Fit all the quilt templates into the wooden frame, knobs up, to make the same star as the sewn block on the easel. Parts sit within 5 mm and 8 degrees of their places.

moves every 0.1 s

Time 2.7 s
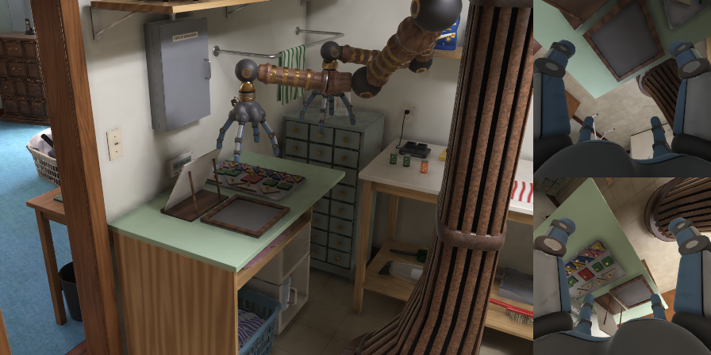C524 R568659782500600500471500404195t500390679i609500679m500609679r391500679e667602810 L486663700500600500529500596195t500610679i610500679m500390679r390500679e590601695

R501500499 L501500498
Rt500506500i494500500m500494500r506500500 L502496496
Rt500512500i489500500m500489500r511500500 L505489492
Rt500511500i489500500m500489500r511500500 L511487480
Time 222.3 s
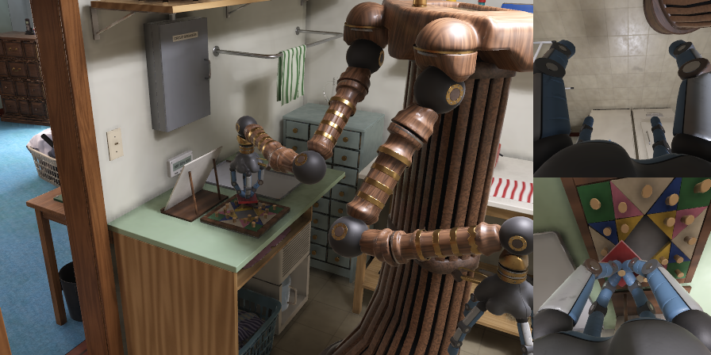C524 R485721725500600501401500483008t500486680i513500679m501514679r485500679e538657639 L637706493500600500477500597195t500610679i610500679m500390679r390500679e558670551

R499503453499488500500
R500505469499492499500
R500506485499496499500
R500504495499498500500
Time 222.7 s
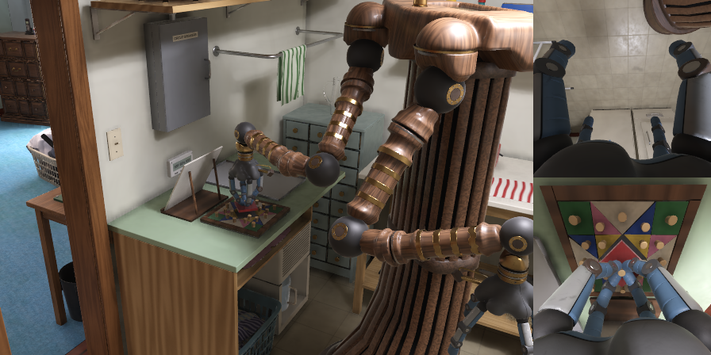C524 R484723713500600501404500473008t500486680i513500679m501514679r485500679e548656631 L637707493500600500477500597195t500610679i610500679m500390679r390500679e558670551

R500502499
R501501501499500500500
hold
R500500501
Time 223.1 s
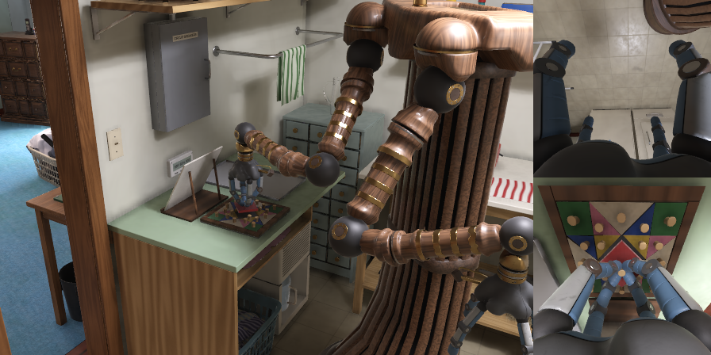C524 R484723713500600500404500472008t500486680i513500679m501514679r485500679e548656631 L637706493500600500477500597195t500610679i610500679m500390679r390500679e558670551

hold
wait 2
R501501502
hold
Ri488501493m498487493
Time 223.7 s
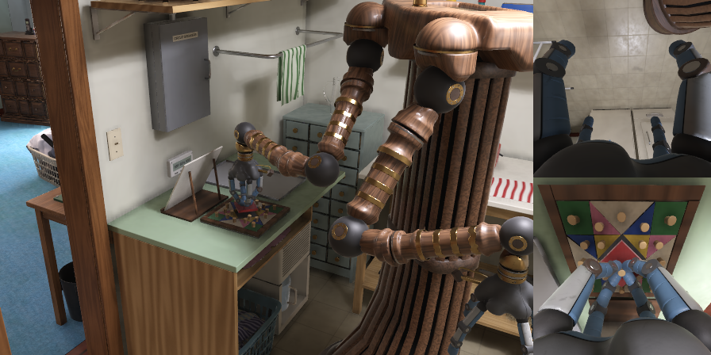C524 R484723713500600500404500472008t500486680i513500679m501514679r485500679e548656631 L637706493500600500477500597195t500610679i610500679m500390679r390500679e558670551

hold
hold
R502507501
R502513501
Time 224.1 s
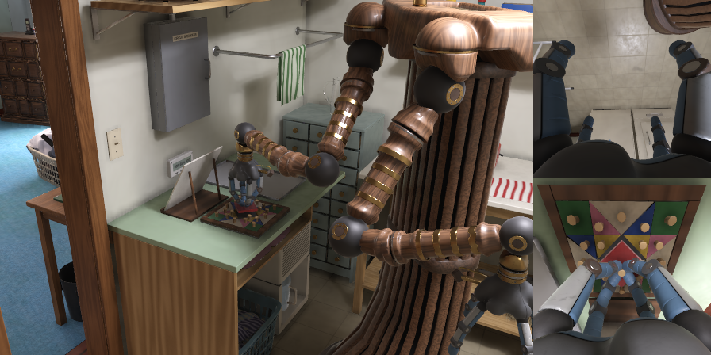C524 R484723713500600500404500472008t500486680i513500679m500514679r485500679e548656631 L637706493500600500477500597195t500610679i610500679m500390679r390500679e558670551

R501515501
R501513500
R501511501
R501508501
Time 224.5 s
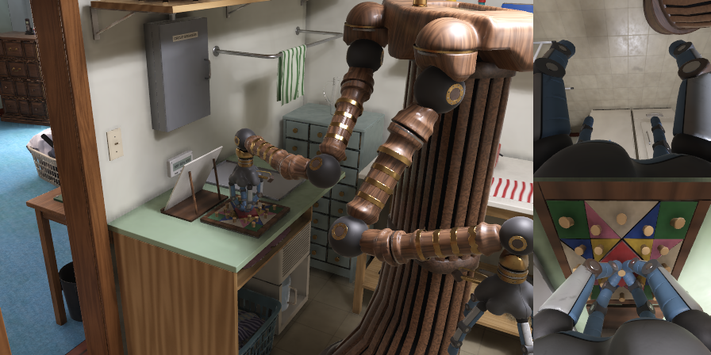C524 R484730713500600500404500472008t500486680i513500679m500514679r485500679e549658632 L637706493500600500477500597195t500610679i610500679m500390679r390500679e558670551

R501506501
R501505500
hold
hold
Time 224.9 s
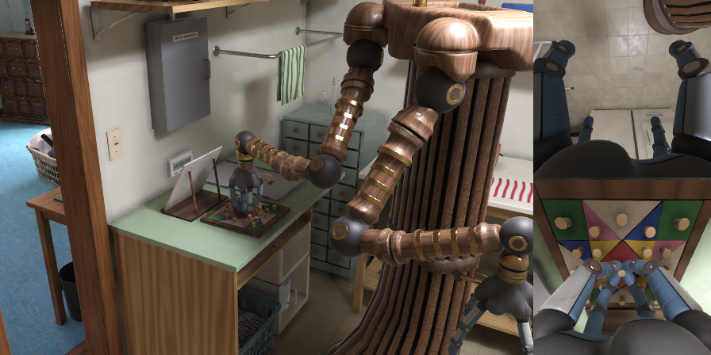C524 R484731713500600500404500472008t500486680i513500679m500514679r485500679e550658633 L637706493500600500477500597195t500610679i610500679m500390679r390500679e558670551

Rt500507496i491500495m499490495r510500495
R500500501t500502498i497500498m500496498r503500498
R500499501t500499500i501500500m500501500r499500500
R501499501500501500500t500499500i501500500m500501500r499500500
Rt500498500i502500500m500502500r498500500
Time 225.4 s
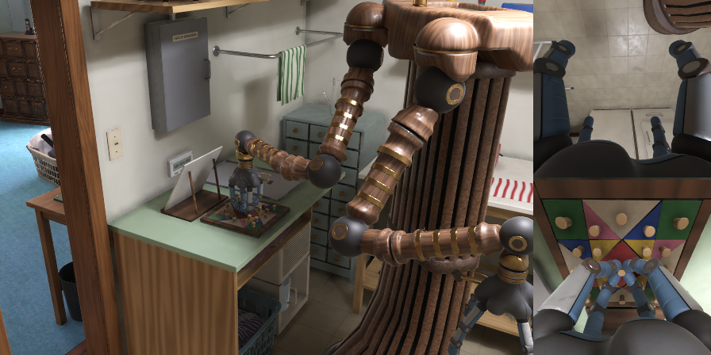C524 R484731713500600500404500473012t500485680i515500679m500516680r483500680e550658632 L637706493500600500477500597195t500610679i610500679m500390679r390500679e558670551

Rt500498500i502500500m500502500
Rt500494499i505500499m500506499r495500499
R501498501t500490499i510500499m500510499r490500499
R501490501t500486500i515500500m500514500r486500500
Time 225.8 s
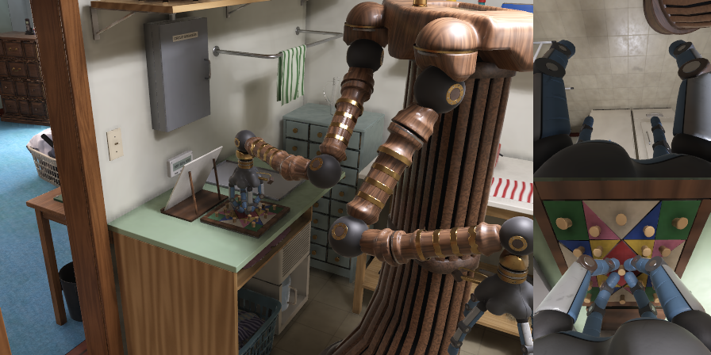C524 R484730713500600500404500473023t500478679i520500678m500521679r478500679e550658632 L637706493500600500477500597195t500610679i610500679m500390679r390500679e558670551

R501481501t500485500i518500501m500516500r483500500e495493496
R500469501r489500500e492490494
R500460501r494500500e490490495
R501456501t500498500e487487493
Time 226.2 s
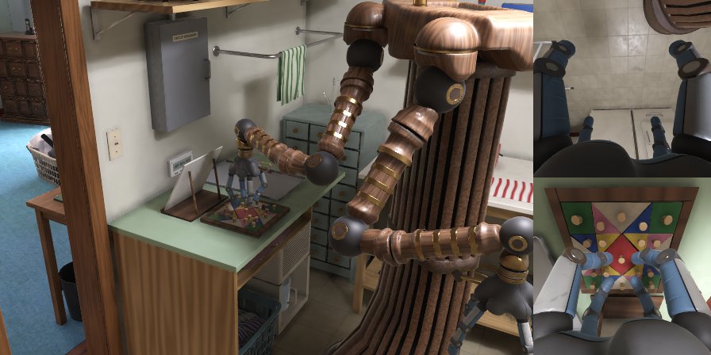C524 R484717713500600500404500473053t500464679i537500679m500536679r463500679e547654630 L637706493500600500477500597195t500610679i610500679m500390679r390500679e558670551

R501456501e478473487
R501456501e471459482
R501455501e470454482
R500455501e471451483
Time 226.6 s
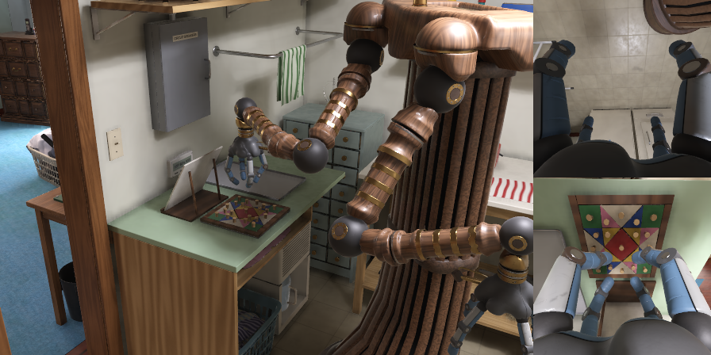C524 R484697713500600500404500473054t500463679i537500679m500537679r463500679e536639624 L637706493500600500477500597195t500610679i610500679m500390679r390500679e558670551

R500457501e476456487
R501462502e479457489
R501470502e484464492
R501484501e492481496
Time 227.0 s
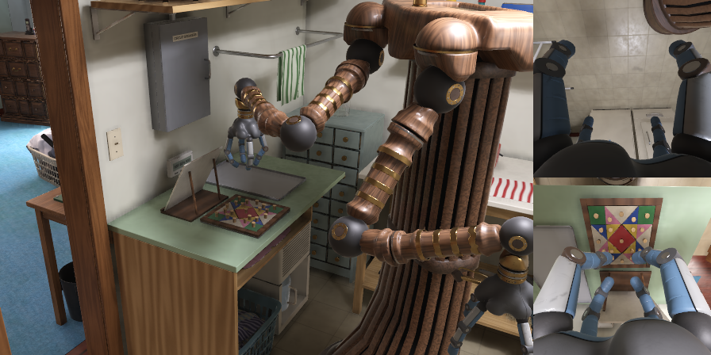C524 R484682713499600500404499473054t500463679i537500679m500537679r463500679e527621619 L637706493500600500477500597195t500610679i610500679m500390679r390500679e558670551

R501496501
hold
R500501501
hold
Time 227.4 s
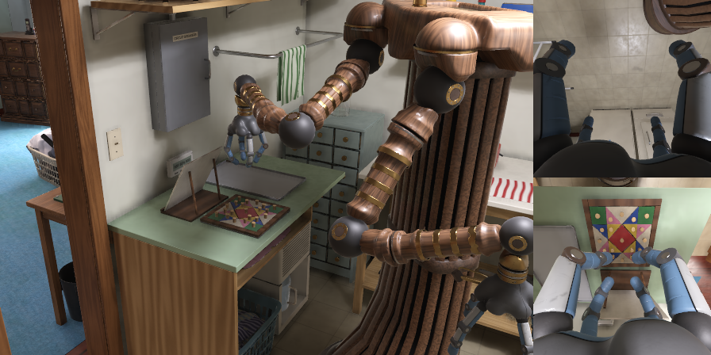C524 R484679713500600500404500473054t500463679i537500679m500537679r463500679e526619619 L637706493500600500477500597195t500610679i610500679m500390679r390500679e558670551

hold
hold
hold
hold
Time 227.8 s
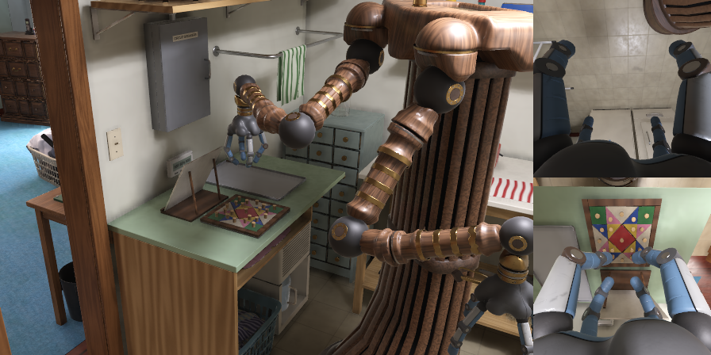C524 R484679713500600500404500473054t500463679i537500679m500537679r463500679e526619619 L637706493500600500477500597195t500610679i610500679m500390679r390500679e558670551

done
